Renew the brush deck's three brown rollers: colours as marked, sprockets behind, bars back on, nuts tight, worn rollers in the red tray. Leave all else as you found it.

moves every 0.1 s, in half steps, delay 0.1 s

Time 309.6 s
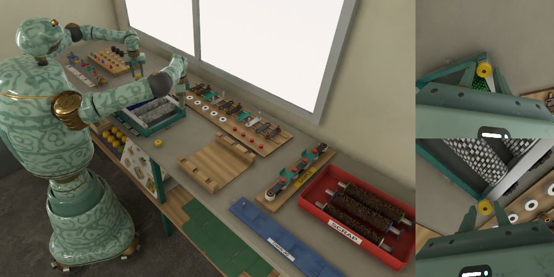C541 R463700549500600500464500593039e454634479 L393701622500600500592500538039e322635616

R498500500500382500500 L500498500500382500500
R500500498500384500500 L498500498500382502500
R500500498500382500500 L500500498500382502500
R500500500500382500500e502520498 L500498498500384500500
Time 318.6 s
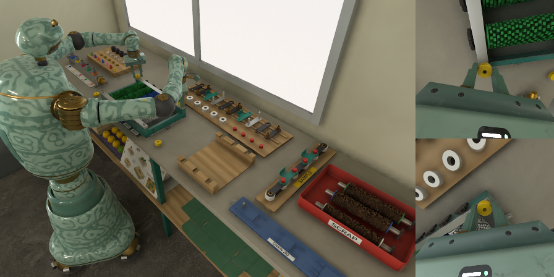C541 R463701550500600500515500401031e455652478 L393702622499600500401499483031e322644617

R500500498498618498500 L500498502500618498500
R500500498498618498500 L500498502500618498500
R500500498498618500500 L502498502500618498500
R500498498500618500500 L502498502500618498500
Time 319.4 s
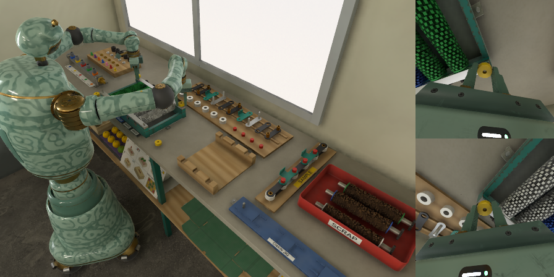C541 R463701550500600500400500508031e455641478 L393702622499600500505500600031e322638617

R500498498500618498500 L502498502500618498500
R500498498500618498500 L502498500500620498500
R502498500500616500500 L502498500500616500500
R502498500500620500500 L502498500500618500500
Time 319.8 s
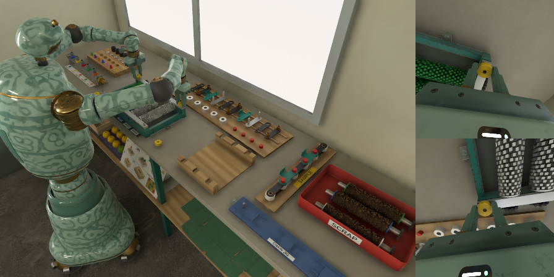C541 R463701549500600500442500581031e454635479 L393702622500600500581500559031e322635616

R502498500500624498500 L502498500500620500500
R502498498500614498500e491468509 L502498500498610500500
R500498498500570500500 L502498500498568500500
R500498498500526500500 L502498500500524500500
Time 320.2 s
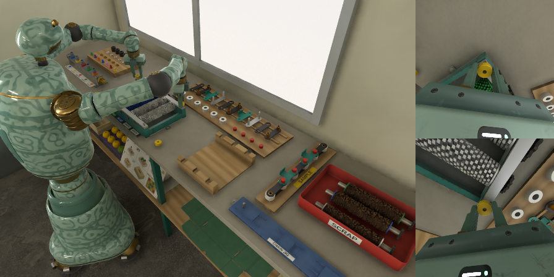C541 R463701550500600500521500598032e453630480 L393702622500600500598500481031e323634616

hold
hold
R500498500500534500500 L500498498500532500500
R500498500500560498500 L500498498500558498500
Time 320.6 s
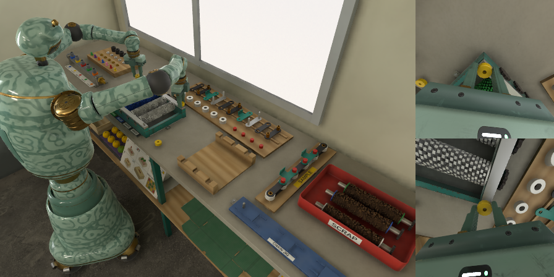C541 R463701550500600500529500596031e453629480 L393702622499600500597501474031e323633616

R500498498500544498500 L500498498500542498500
R498498500500516500500
L502498500502504500490
hold
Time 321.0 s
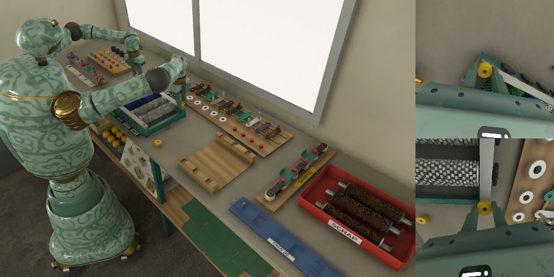C541 R463701549501600500552500586030e452627480 L393702622500600500588500452030e323633616

hold
hold
hold
L500500500500500500500
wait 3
R500498500500502500518 L500500500500500500518
hold
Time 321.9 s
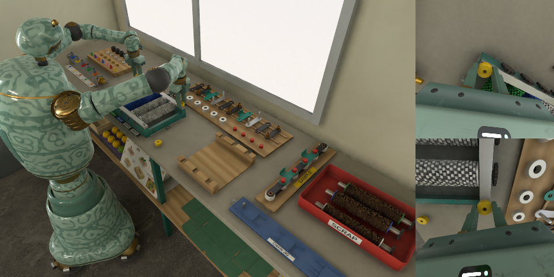C541 R463701549500600500552500585035e452627481 L393702622500600500587500451030e323633616

hold
hold
R498488498500498500500 L498486498
R498462498500496502500 L498460498500498500500
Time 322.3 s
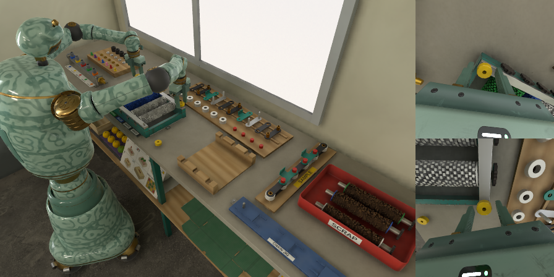C541 R463700550500600500552500585048e452627480 L393701622500600500587500451048e323633616

R494446491500478502500 L489444496500478500500
R488454476500438500500 L470454489500438500500
R484472462500406500500 L454472481500406500500
R483488458500394502500 L450488480500394500500
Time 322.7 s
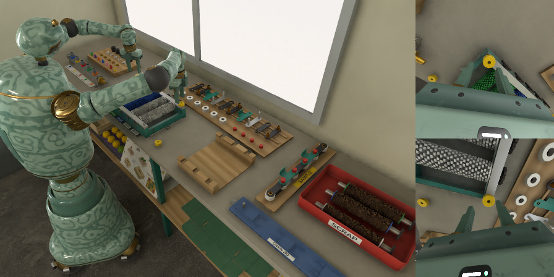C541 R461691545500600500512500599048e454625474 L387692620500600500600500491048e316628617

R481498458500394502500 L450498480500392500500
R481502460500394500500 L450500480500392502500
R481502458500392500500 L448500480500390502500
R481500458500392502500 L448500480500390500500
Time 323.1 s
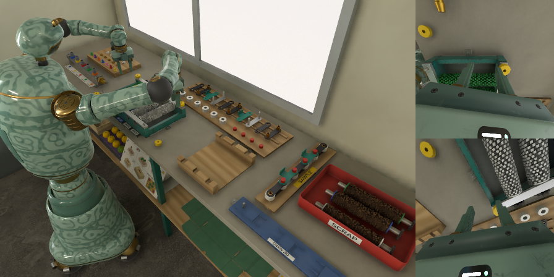C541 R457691536500600501435500576048e457630463 L376692616500600501574499568048e305630619

R481500460500392502500 L450500480498390500500
R481500460500392500500 L448502480498390500500
R483500458500392500500 L448502480500390502500
R481500458498392500500 L450500480500392502500
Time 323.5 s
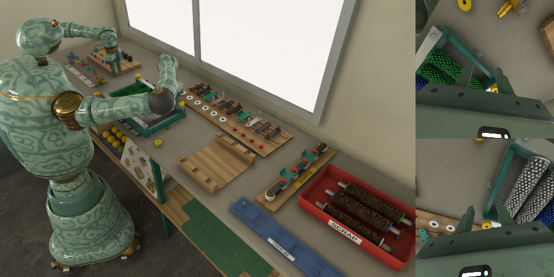C541 R453691527500600501400500505048e458636454 L365692611500600500499500600048e294633620

R481502458498392500500 L450500478500390500500
R481502458500392500500 L450500480500388500500
R481500460500392502500 L450500480498390502500
R483500460500392502500 L450502480498392502500
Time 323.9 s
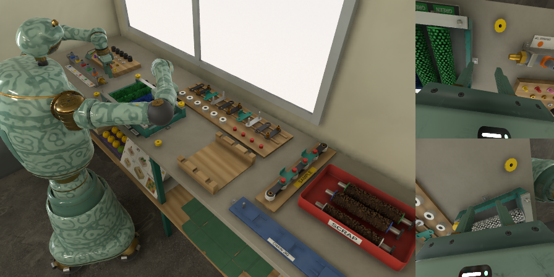C541 R449691518500600500429500430048e458642446 L354692607500600500425500567048e283638620

R483500458500392500500 L448502480500390502500
R481500458500394500500 L448500480500392500500
R481500458500390502500 L450502480500390500500e455512487
R481500460500390502500 L452506481498390502500e459510486
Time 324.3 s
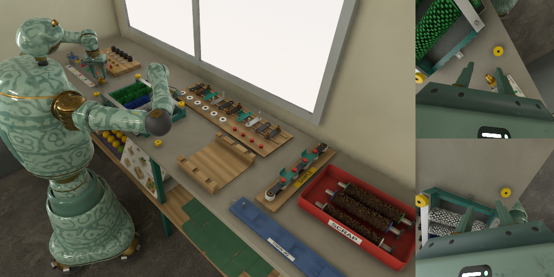C541 R446691509500600500504500400048e457646438 L343693603501600501401501490048e273641617

R483502460500392500500 L459516484498390502500e459510486
R483502460502392500500 L468530487500390502500
R483504460502392502500 L478542489500400502500
R484510462500392502500 L489546494500420500500
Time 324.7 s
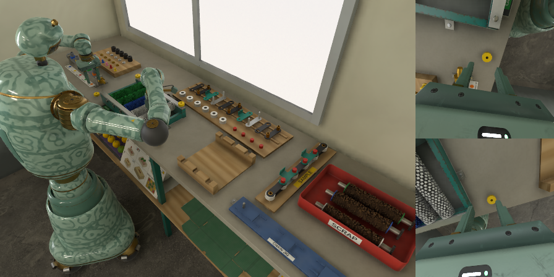C541 R442692500500600501576501435048e454650430 L336699600500600500439500421048e266645615

R487520470500392500500 L498536498500446500500
R491534479500394500500 L500516500500476500500
R493542485500402500500 L500504500500494500500
R495544493500420500500
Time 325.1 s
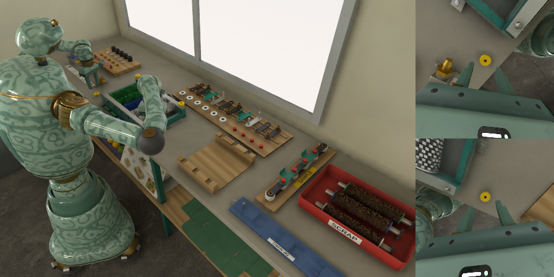C541 R440699495500600500600500509048e452655425 L336704600500600500460500408048e265647615

R498534498500446500500
R500518500500474500500
hold
hold
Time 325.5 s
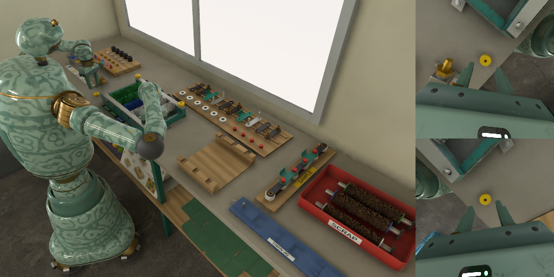C541 R440704495500600500594500533048e451658424 L336704600500600500460500408048e265647615

hold
hold
R500516498502500502500 L500516498
R500534498 L500536498
R500544498 L498546498
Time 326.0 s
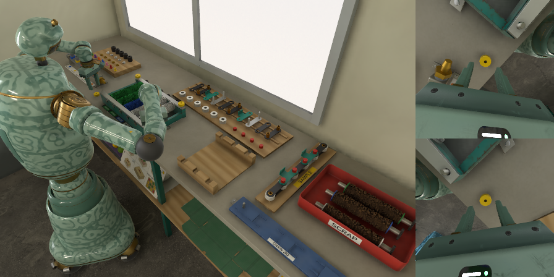C541 R440708495499600501594501533048e450659423 L336708600500600500460500408048e266648615

R500544498e495512497 L498546498
R500540498e497508496 L498542498
R500532500 L500534498
R500518500 L500518498
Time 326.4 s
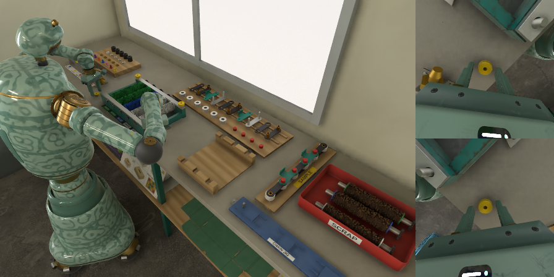C541 R440716495499600501594501533048e450662423 L336717599500600500460500408048e266651615

L500504498
hold
hold
R500500500500500500474 L500500500498500500474
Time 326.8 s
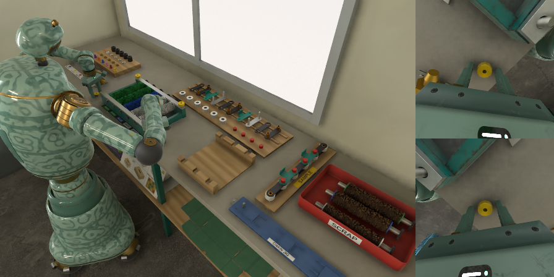C541 R440717495499600501594501533048e450662423 L336718599500600500460500408048e266651615

hold
hold
hold
R500494498 L498496500
R500470498500500500491 L498476500
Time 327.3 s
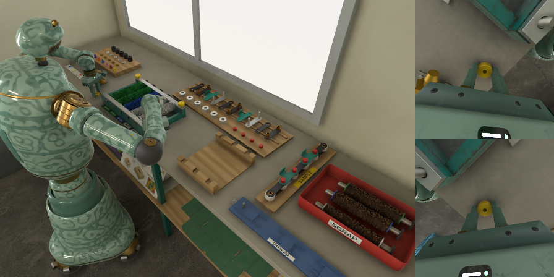C541 R440717495499600501594501533030e450662423 L336718599500600499460499408031e266651615

R500440500 L500450498
R500416500 L500428498
R498404502500498500500 L502416500
R489422510498484500500 L511416490e515470508
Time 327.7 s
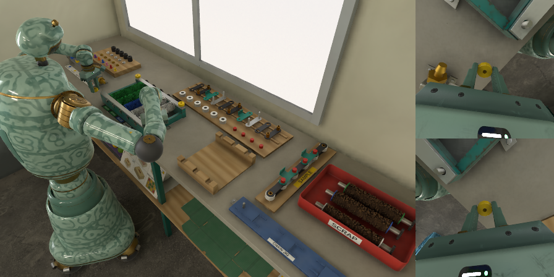C541 R440703495500600501594500533030e451656423 L336706599500600500460500408031e265647615

R479446520498470500500 L525424478500502500500e539470514
R476474526500466500500 L547458462500504500500e564482522
R472492527500464500500 L562490447500506500500e593492525
R472504525500464500500 L568506442500506500500
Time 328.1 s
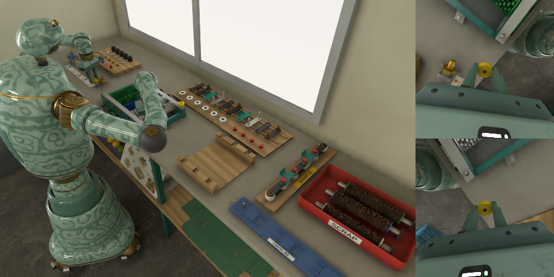C541 R436693499500600500585500552030e455654432 L343693593500600500458500409031e279643619

R472504527502464502500 L566506443500506500500
R472504527502464502500 L553506453500506498500
R473504523500466500500 L537504468500504498500
R477502520500472500500 L519502483
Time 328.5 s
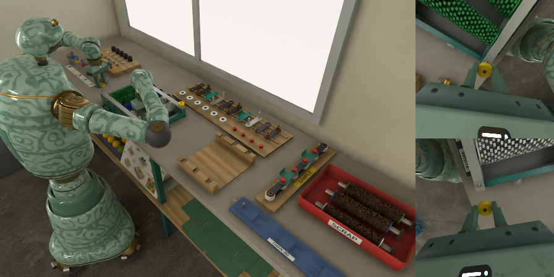C541 R430694505499600500567500574030e456657441 L356695582500600500454500411031e297644621

R484500515500478500500
R491500508
hold
hold
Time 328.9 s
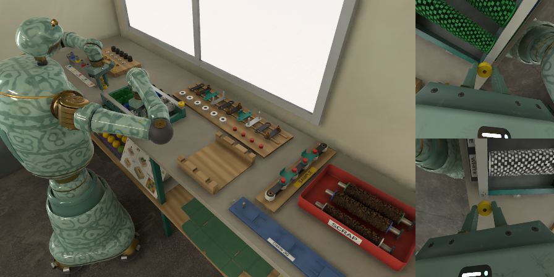C541 R427695508500600500557500582030e457658444 L358695581500600500454500411031e298644621

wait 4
L498498500
hold
L498500500
hold
hold
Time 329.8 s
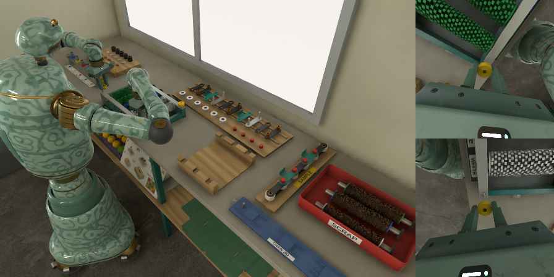C541 R427695508500600500557500582030e457658444 L357695581500600500454500411031e298644621

R484506511 L483504507
R471512519 L468510513
R476516514 L476516512498500500500
R490518504 L490520504
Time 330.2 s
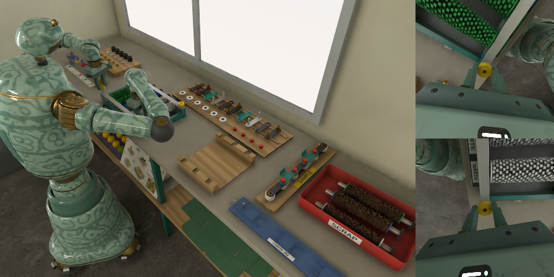C541 R423697511500600500557500582030e457660449 L353697583500600500454500411031e292645621

R500520498502498500500 L500520498
R502516500 L500516498
R500510500
R500504498
